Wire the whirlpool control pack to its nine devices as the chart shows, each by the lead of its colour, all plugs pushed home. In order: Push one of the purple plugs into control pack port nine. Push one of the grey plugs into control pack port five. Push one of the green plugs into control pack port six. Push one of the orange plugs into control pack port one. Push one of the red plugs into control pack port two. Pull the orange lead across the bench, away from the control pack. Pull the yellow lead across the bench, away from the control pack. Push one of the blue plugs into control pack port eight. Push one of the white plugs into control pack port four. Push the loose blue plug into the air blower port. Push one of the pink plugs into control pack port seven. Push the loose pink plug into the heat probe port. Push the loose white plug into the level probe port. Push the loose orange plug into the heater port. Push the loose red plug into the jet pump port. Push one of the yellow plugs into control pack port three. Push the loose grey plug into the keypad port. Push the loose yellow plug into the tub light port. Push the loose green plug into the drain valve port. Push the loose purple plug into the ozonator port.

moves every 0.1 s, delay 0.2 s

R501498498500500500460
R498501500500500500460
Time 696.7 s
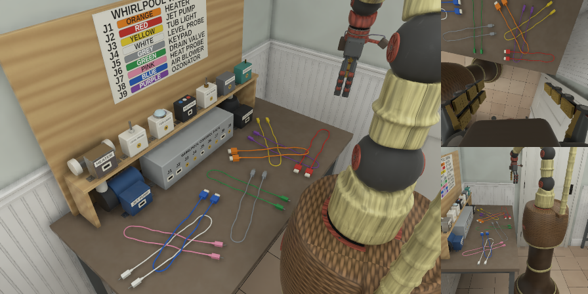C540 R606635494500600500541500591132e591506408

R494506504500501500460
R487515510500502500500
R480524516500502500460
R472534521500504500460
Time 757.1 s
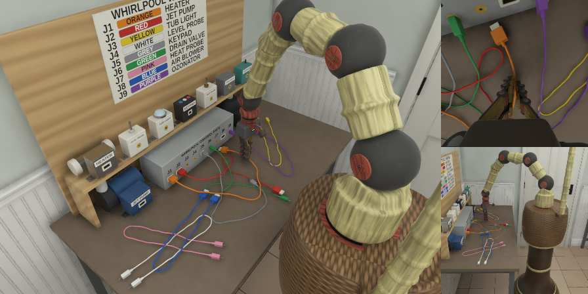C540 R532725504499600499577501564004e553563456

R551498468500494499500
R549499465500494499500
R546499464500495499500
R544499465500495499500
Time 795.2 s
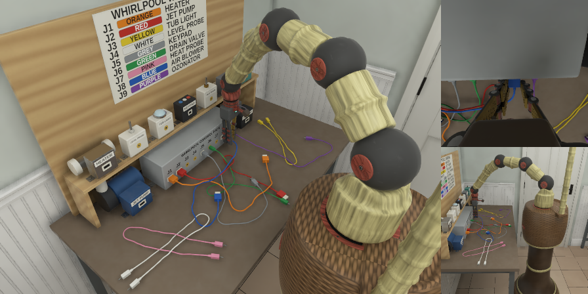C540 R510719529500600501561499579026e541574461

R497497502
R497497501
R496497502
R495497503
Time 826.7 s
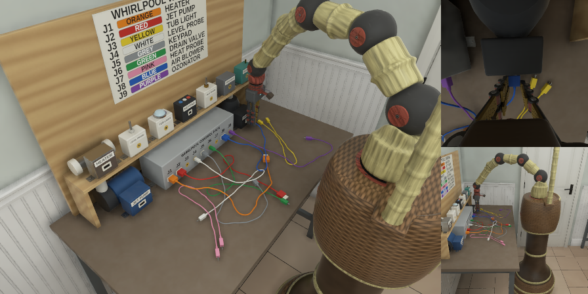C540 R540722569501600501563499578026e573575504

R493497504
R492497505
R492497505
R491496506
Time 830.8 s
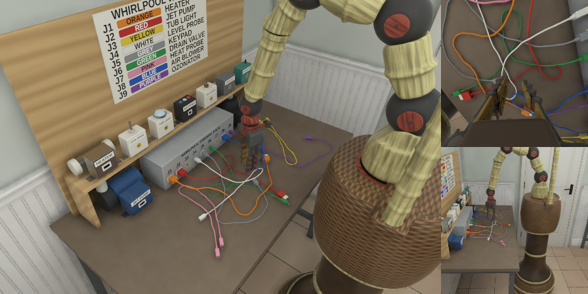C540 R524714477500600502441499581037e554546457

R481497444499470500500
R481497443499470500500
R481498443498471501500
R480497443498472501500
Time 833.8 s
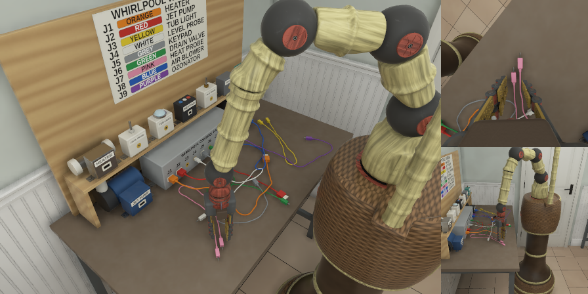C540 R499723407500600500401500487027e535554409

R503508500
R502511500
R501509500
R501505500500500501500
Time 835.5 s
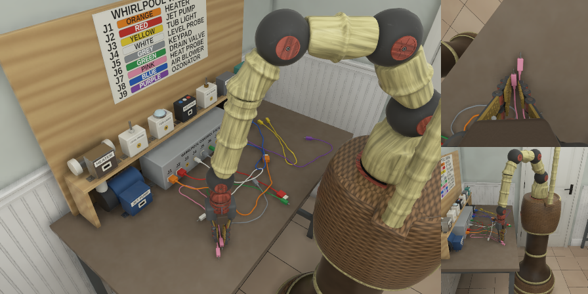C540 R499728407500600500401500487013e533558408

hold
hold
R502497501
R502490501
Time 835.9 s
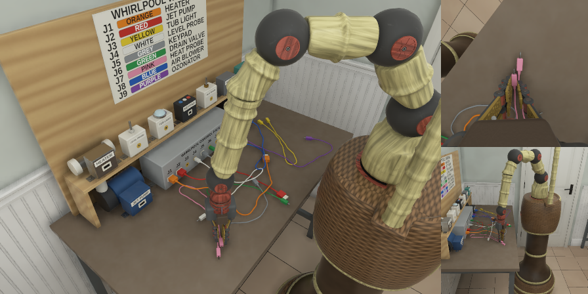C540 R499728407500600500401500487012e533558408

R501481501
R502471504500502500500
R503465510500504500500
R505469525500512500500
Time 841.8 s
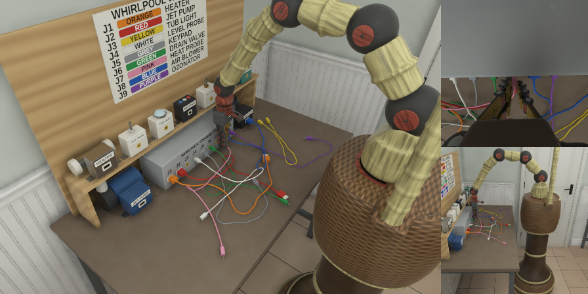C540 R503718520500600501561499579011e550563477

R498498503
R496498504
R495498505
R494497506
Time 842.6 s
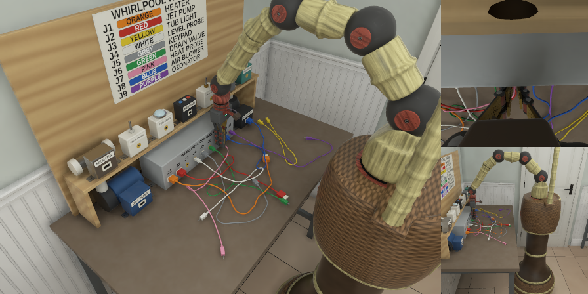C540 R501718522502600500561499579011e549566478

R495497505
R499498502
R501499500
R503499499
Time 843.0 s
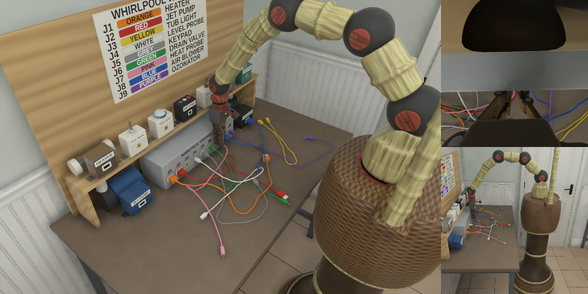C540 R500718523501600500561499579011e548566478

R504499498
hold
hold
R504499499500500499511
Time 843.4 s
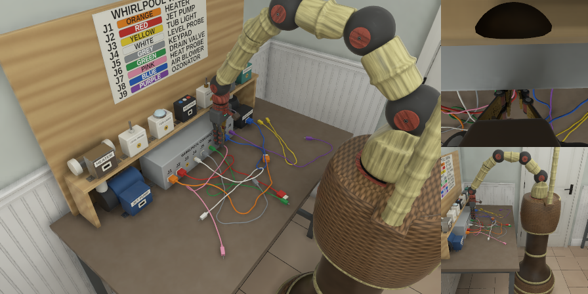C540 R500718523500600501561499579011e549565478

hold
hold
hold
hold
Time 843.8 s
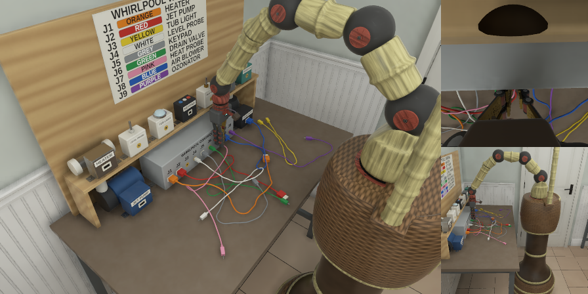C540 R500718523500600501561499579011e549565478

R503499499
hold
hold
R500494500
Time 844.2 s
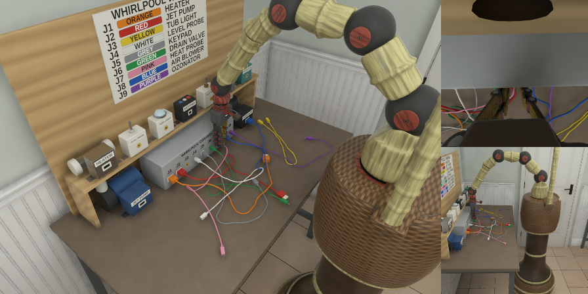C540 R501718522501600501561499579023e549565478

R500486499
R505482493500500501500
R515484481
R523490466500496500500
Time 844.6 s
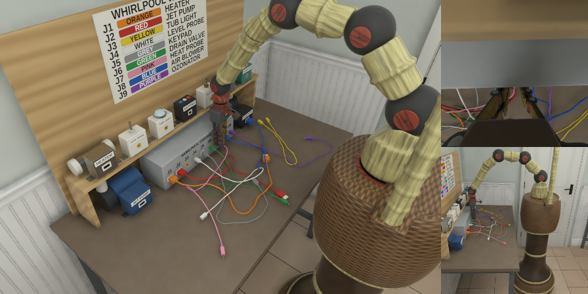C540 R501714521500600501561499579023e550562476

R526494454500490500500
R523498445500483500500
R515500441499476500500
R506500441499470499500
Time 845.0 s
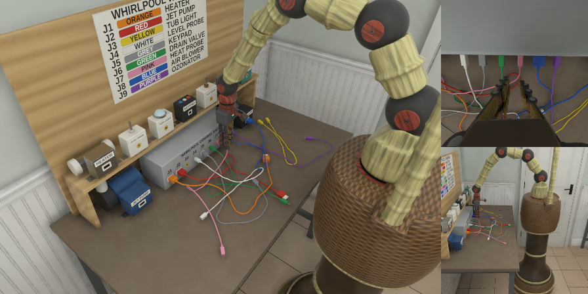C540 R509712507499600501554499584023e553552468

R500499442499467499500
R497499444499465499500
R496499445499464500500
R496499447499463500500
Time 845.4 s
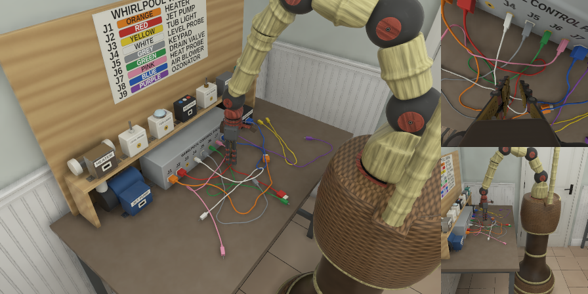C540 R511712483500600501514499599023e550548456

R496499447499463500500
R496499447499462500500
R495499448499462500500
R495499448499462500500
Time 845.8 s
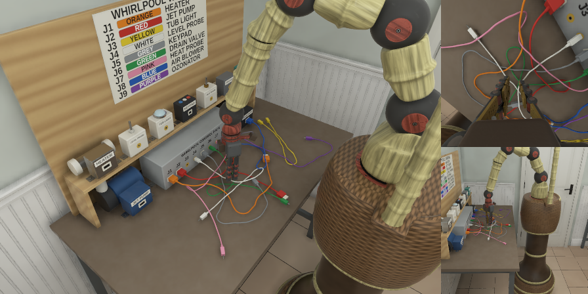C540 R508712461500600501462499592023e546546442

R495498448499462500500
R495498447499463500500
R495499446499464499500
R495499444499465499500
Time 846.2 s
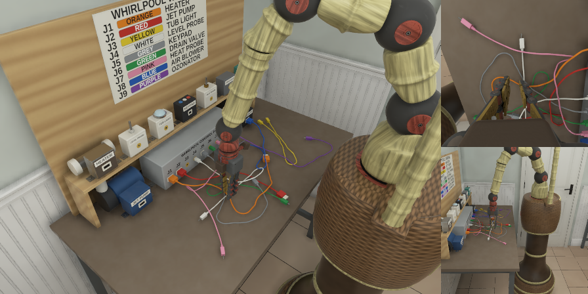C540 R506712439500600501419499559023e543545428

R495499443498466500500
R495500444498470500500
R496501448499474500500
R496505455499481500500
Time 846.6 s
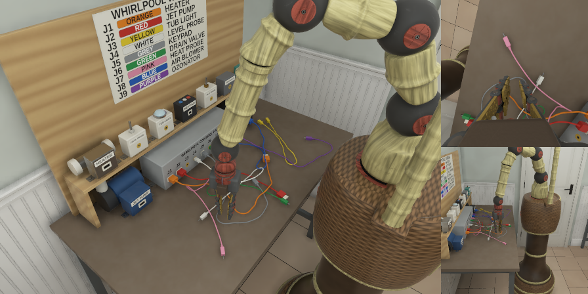C540 R502713414500600501400500509023e541545413

R496511464499487500500
R498515477499493500500
R500514489
R500509498
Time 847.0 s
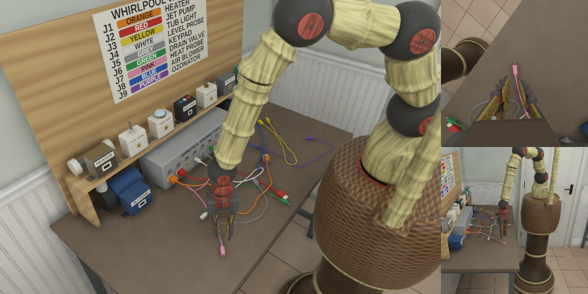C540 R501716399501600501401501489023e539550403

R501504501
hold
hold
hold
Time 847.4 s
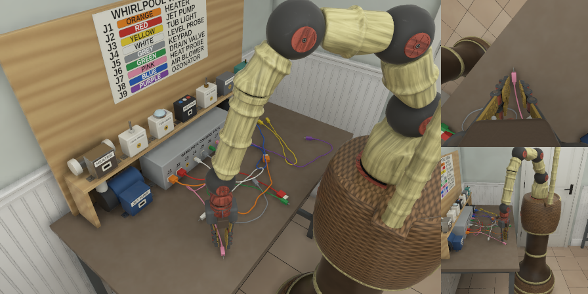C540 R500720398501600500401501488023e537552402

R501504501495500500500
R501509503491500500500e490512516
R501512505492500500500e489514515
R500510503495500501500
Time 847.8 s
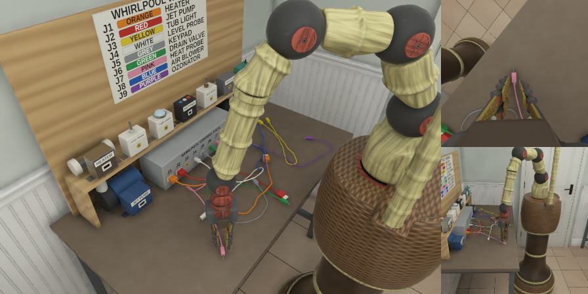C540 R501722398501600497401500488023e536554405

R502510501
R503509500
R502506500500500500500
R501503500
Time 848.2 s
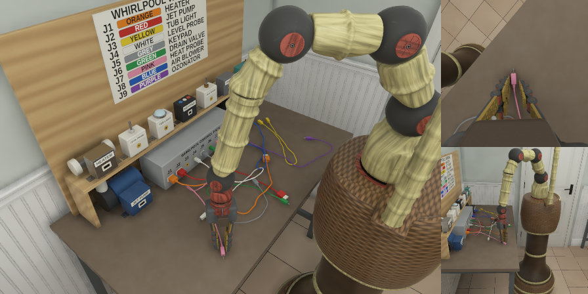C540 R501727399500600491401499488023e534558408

R500501500
hold
hold
R501499500500500500477
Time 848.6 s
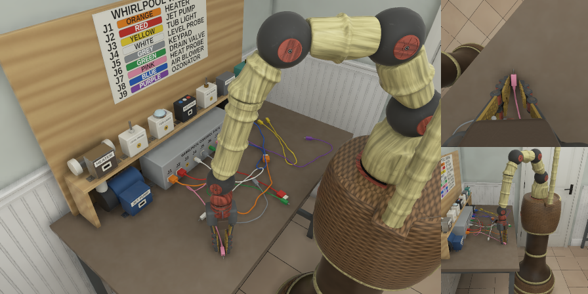C540 R500728399501600491401500488023e534559408

hold
hold
hold
hold
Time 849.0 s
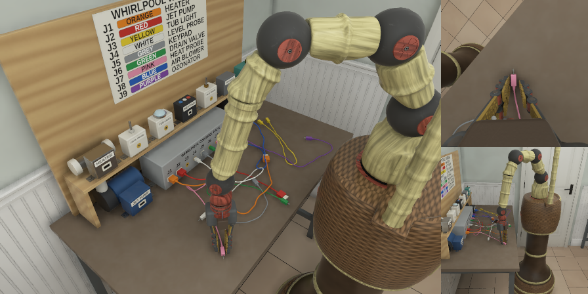C540 R500728399501600491401500488022e533559407

hold
hold
hold
hold
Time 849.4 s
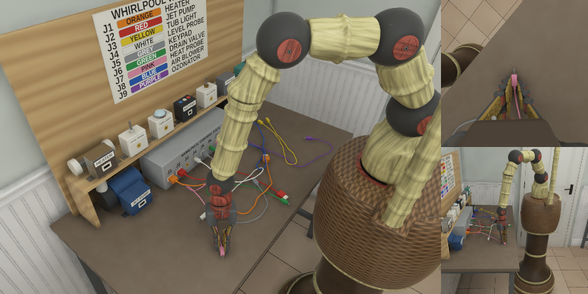C540 R500729399501600491401500488012e534559408

hold
R502494500
R502486500
R502475502
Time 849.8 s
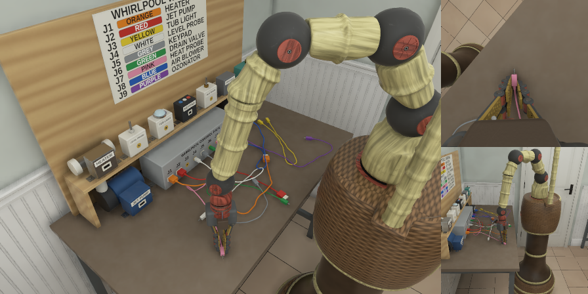C540 R500729399501600491401500488012e534559408

R502464505500501500500
R504460516500506500500
R506462532500513500500
R509468546500520500500
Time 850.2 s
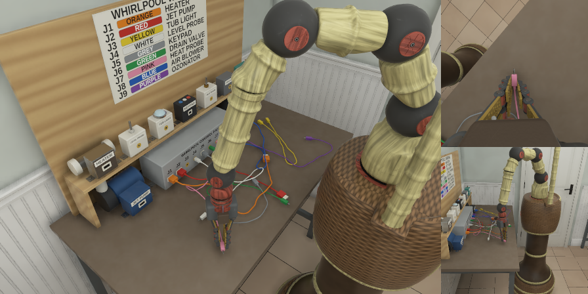C540 R501718400500600491401499489011e540548410

R510473554501524499500
R510476555502527499500
R509477554502529499500
R509478553502531499500
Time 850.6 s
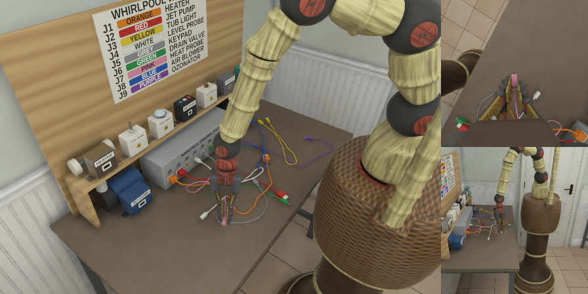C540 R504704422497600491403499523011e547538423

R510478552502533498500
R510478552502534498500
R510479551502534498500
R509479551502534498500
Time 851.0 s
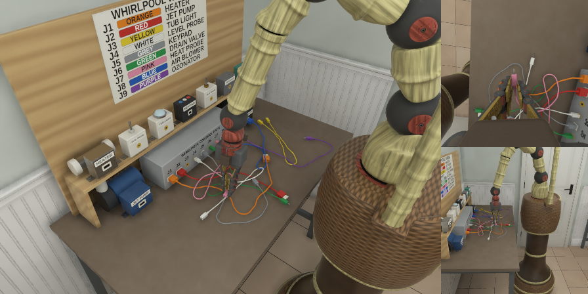C540 R507697440495600494419500559011e554531434

R509479551502535498500
R509478551501535498500
R509478551501535498500
R509478551501534498500
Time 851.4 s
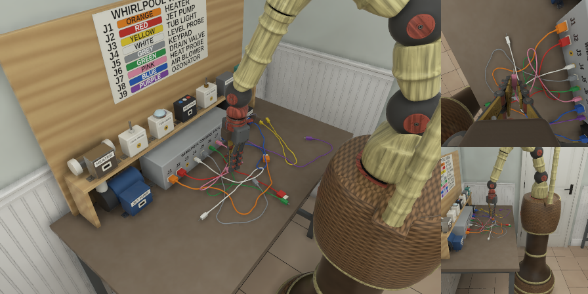C540 R511689461495600497456500590011e561526442

R509479551501534498500
R509478552501533498500
R509478553501532498500
R508478554500531498500
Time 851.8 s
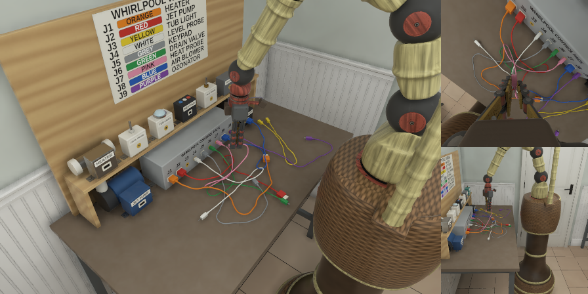C540 R514680481496600499502501600011e567523450

R506479556500529498500
R501480557500527498500
R494483557500524499500
R485488555501518499500
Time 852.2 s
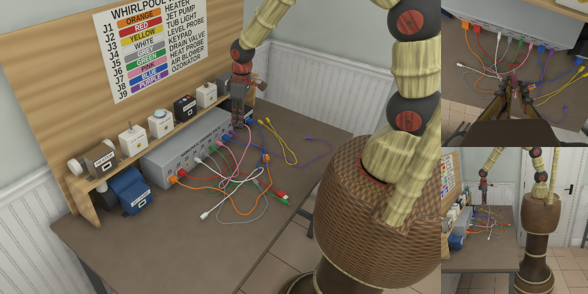C540 R517672504499600499543501590011e571524459

R477495549501510499500
R473501539501504500500
R473503529
R479503520
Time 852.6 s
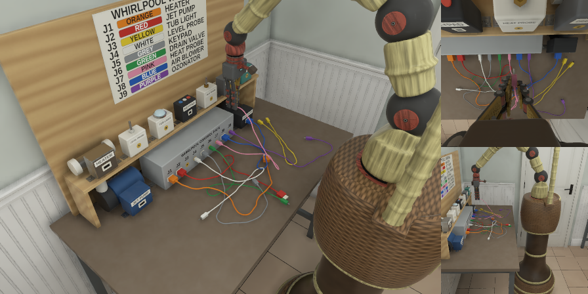C540 R508669527500600499562501578012e566532469

R486502512
R492501507
R495499504
R497499503
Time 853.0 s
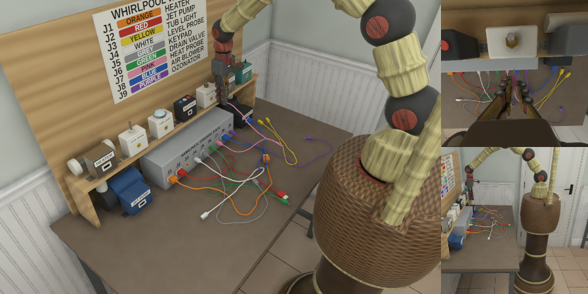C540 R502671533500600499562501578011e562537473

R498499502
R499498501
hold
hold
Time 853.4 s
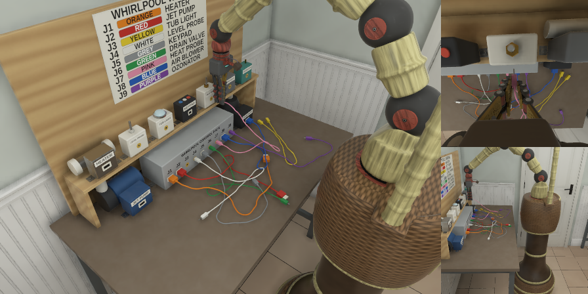C540 R500671535500600500562501578011e561538474

hold
hold
hold
hold
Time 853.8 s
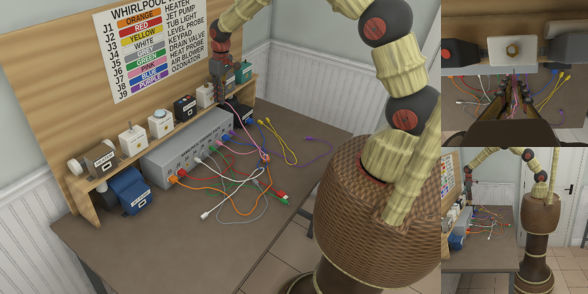C540 R500671535500600500562501578011e561538474

hold
hold
hold
hold
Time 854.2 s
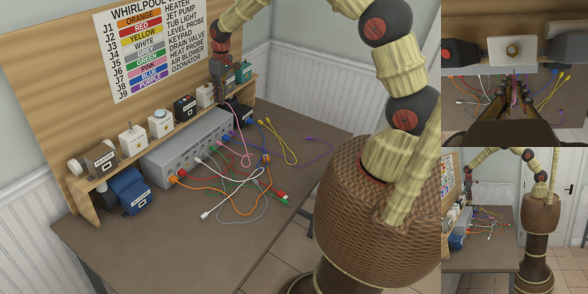C540 R500671535500600500562501578011e561538474

hold
hold
hold
hold
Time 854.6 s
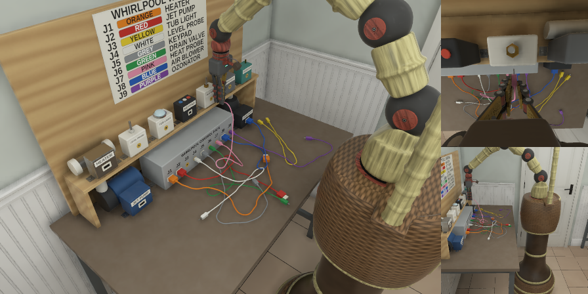C540 R500671535500600500562501578011e561538474

hold
R499500501500501499500
R497501503501501499500
R496501503
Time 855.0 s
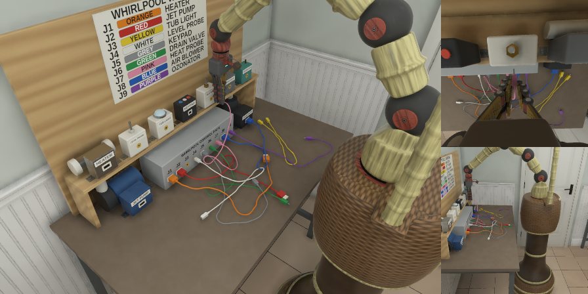C540 R500671535500600500562501578011e561539474

R496500502
R498498502
R498497502
R498498502
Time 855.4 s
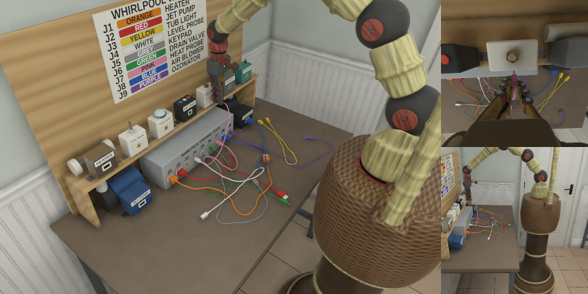C540 R498672536501600500563499578011e559540474

R497499502
R496498504
R495497505
R494497506
